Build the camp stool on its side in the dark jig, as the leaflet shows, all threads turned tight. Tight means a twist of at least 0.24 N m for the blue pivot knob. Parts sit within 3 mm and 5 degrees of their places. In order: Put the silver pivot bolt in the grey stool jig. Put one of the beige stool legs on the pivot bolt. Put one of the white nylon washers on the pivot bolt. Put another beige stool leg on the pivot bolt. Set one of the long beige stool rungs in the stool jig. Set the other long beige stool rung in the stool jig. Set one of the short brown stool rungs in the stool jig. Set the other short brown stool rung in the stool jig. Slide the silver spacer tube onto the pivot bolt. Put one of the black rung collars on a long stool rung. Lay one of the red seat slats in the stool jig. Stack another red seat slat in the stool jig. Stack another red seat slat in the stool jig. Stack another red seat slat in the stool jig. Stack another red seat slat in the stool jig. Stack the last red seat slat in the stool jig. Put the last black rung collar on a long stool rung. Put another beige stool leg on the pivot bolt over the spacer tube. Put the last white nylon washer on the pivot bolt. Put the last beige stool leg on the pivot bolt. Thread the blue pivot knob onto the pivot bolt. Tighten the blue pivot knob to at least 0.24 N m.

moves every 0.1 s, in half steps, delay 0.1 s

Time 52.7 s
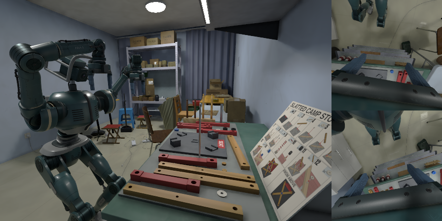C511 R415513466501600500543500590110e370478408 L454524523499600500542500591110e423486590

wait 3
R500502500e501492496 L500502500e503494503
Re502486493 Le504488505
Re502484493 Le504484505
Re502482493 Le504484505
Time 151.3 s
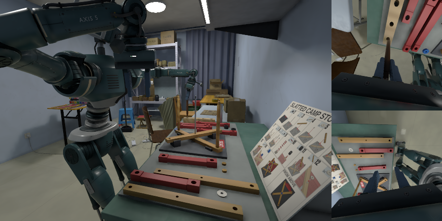C511 R481513372501598519400500508043e413480333 L543543575475596509468501405015e482487583

L498490413501508502500
L499498396500510500500
L499500388500512500500
L498500386498512501500e538476466
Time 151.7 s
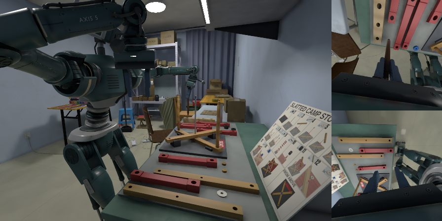C511 R481513372501598519400500508043e413480333 L542540558475596511462501407015e486485580

L499500388498512501500
L499498388498512501500
L498500386498512501500
L496500387500512500500
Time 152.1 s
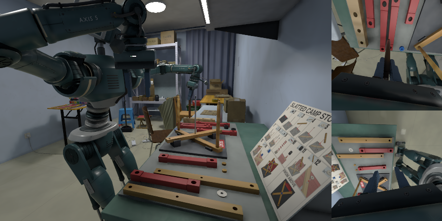C511 R481513372501598519400500508043e413480333 L542540534476596513454500411015e495480572

L492500388500512500500
L485500390500512500500e540482438
L471500394498512499500e533482442
L456500398498512501500e526482447
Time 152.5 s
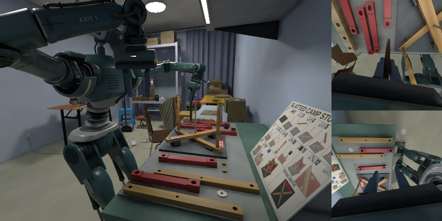C511 R481513372501598519400500508043e413480333 L540540510477596515446501416015e505477559

L445500404498512501500
L439500405500512500500
L438500408500512500500
L436500408500512500500
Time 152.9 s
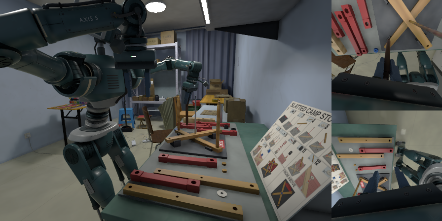C511 R481513372501598519400499508043e413480333 L529540489479596517439500421015e510474547

L437500406498512501500
L438500408498512501500e516488420
L440500409498512501500e511486416
L441500411498512501500
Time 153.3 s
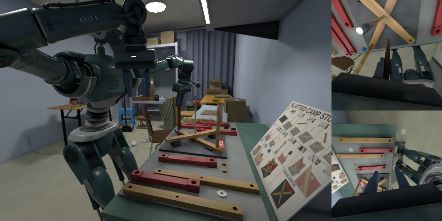C511 R481513372501598519400500508043e413480333 L516540469480596518432500427015e515472532

L449502425500510500500
L460504441500506500500
L471506458498504501500
L484504475498504501500
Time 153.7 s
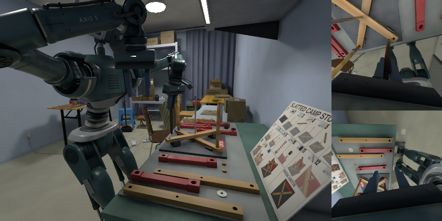C511 R481513372501598519400500508043e413480333 L505540453481596520427500432015e515470515

L493502490
hold
hold
hold
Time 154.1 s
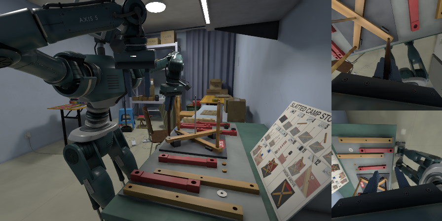C511 R481513372501598519400500508043e413480333 L502541449482596519426499433015e515471512

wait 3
L502508499
L502518501
L501520502
L498518501
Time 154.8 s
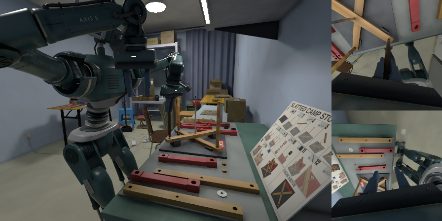C511 R481513372501598519400500508043e413480333 L503543450482596519426499433015e516472512

L500516500
L500518500
L500518500
L500516500
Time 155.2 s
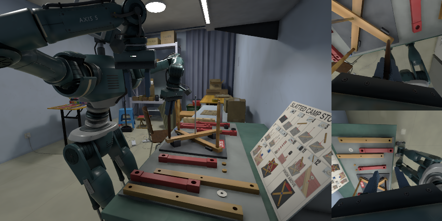C511 R481513372501598519400500508043e413480333 L502547450482596519426499433015e516474512

hold
L500502500
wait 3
L500502500500500500517
hold
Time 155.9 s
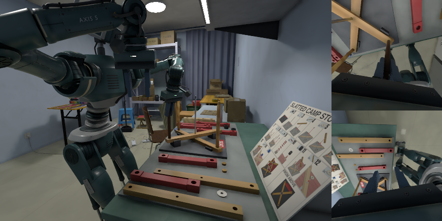C511 R481513372501598519400500508043e413480333 L502548450482596519426499433015e516475511

hold
hold
hold
hold
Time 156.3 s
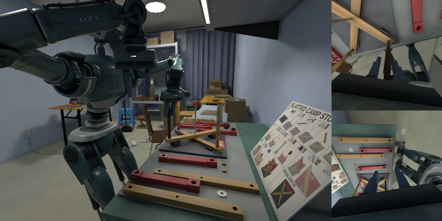C511 R481513372501598519400500508043e413480333 L502548450482596519426499433032e516475511

hold
hold
L500494500
L500484500
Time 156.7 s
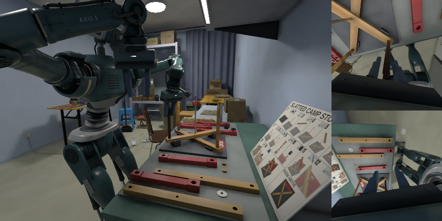C511 R481513372501598519400500508043e413480333 L502548450482596519426499433032e516475511

L500468500
L500452500
L502434499
L500420500
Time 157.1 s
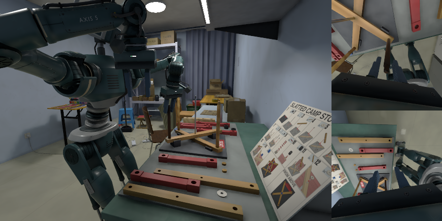C511 R481513372501598519400500508043e413480333 L502542450482596519426499433032e516472512

L500412500
L500414500
L500426500e484462503
L500444500
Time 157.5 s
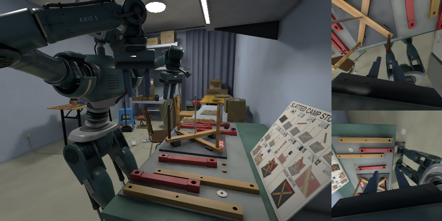C511 R481513372501598519400500508043e413480333 L503524449482596519426499433032e513464514

L500462500
L500478500
L500490500
hold
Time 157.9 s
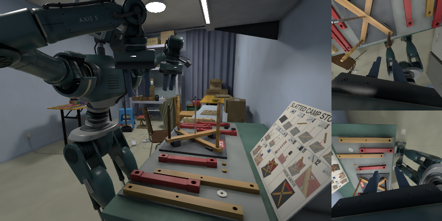C511 R481513372501598519400500508043e413480333 L503515449482596519426499433032e511460514

hold
B500500499
B500504489
B500511472
B500518455
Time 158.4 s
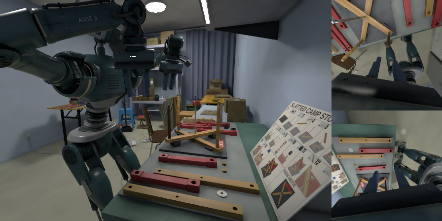C511 R480513372501598519400500509043e412480333 L503515449482596520425499434032e511460513

B499522445
B499522444
B500519452
B500513469
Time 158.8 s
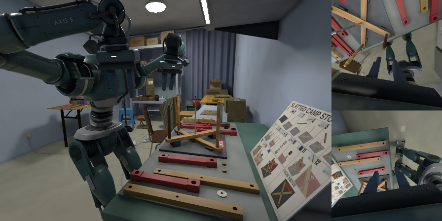C511 R468513371504598519403500523043e395480342 L502515444485596522416499446032e520460506

B500505488
hold
hold
hold
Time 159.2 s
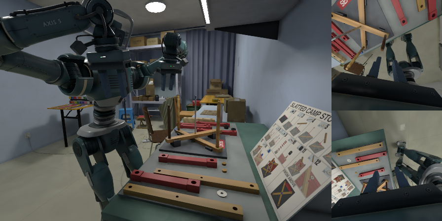C511 R463513371505598518404500529043e389480347 L501515442486596523413499450032e523460503

hold
L504494505500502500500
L512488511500504500500
L525490528500510500500
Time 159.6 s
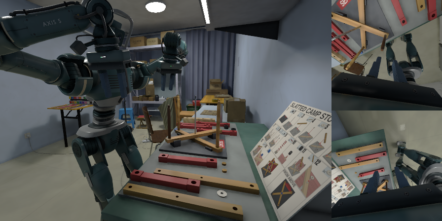C511 R463513371505598518404500528043e389480346 L502515442486596523413499451032e523459504

L540498545500518500504
L555508561500524500500
L567518572500528500500
L573524579500532500500
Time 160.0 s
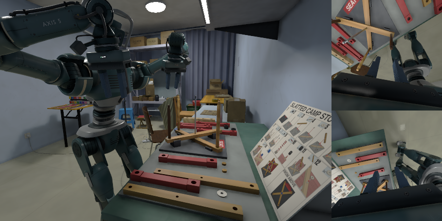C511 R463513371505598518404500528043e389480346 L509514451489596524408499461036e525461512

L575526580502532499500e505512576
L575526580502532499500e495500576
L575524580500534500500e495510576
L576524582500534500500e497524576
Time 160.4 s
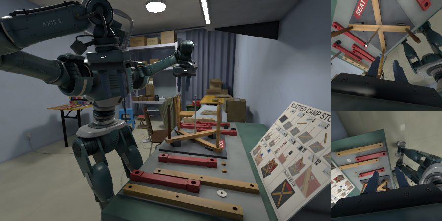C511 R463513371505598518404500528043e389480346 L525520468495596526401499483036e527464529

L576524582500532500500
L575526580500534500500
L575524578502534499500
L575524578502532499500
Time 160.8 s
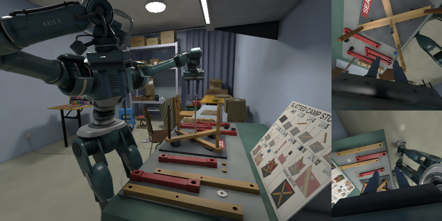C511 R463513371505598518404500528043e389480346 L541525485501597526400499508036e526470545

L575524580499532498500
L575526580499534498500e479524556
L575526578500534500500e480518545
L577524578500534500500
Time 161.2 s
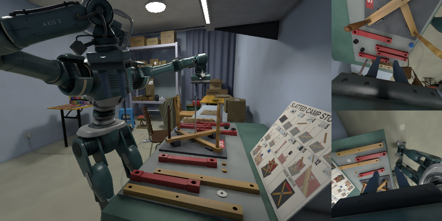C511 R463513371505598518404500528043e389480346 L557530502508597525405499532036e522477557

L575524578500532500500
L575524580502532499500
L575526578502534499500
L577526578499534498500
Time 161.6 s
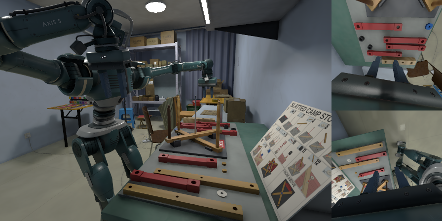C511 R463513371505598518404500528043e389480347 L573536519513597523415499553036e519481565

L575524578499534498500
L575524578499534498500
L574524576500532500500
L574524574500532500500
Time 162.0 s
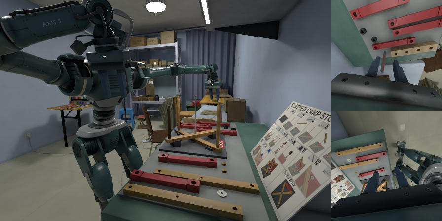C511 R463513371505598518404500528043e389480347 L589541536518597519431499572036e517485568

L570522569499532498500
L561522559499528498500
L548520544499522498500
L533516528500514500500
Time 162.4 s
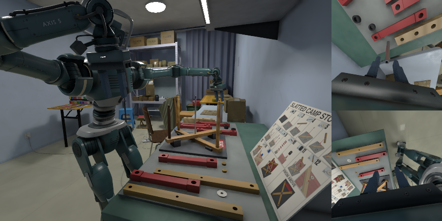C511 R463513371505598518404500528043e389480346 L604546552522597514448499585036e520488565

L519512515500508500500
L508506506
hold
hold
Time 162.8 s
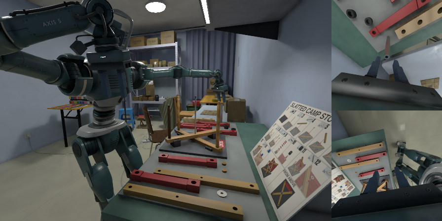C511 R463513371505598518404500528043e389480346 L608549556522597513454499589036e522489561

hold
hold
L502506499
L502512499
L502526499500502500500
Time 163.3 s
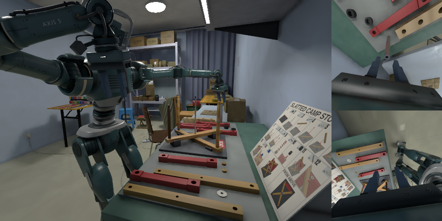C511 R463513371505598518404500528043e389480346 L609550556523597513454499589036e522489561

L502536499
L502540499
L502534499
L500524500
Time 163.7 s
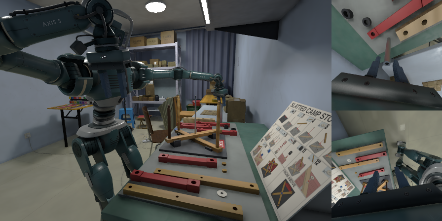C511 R463513371505598518404500528043e389480346 L609557556523597513455499589036e523492560

L500516500
L500508500
hold
hold
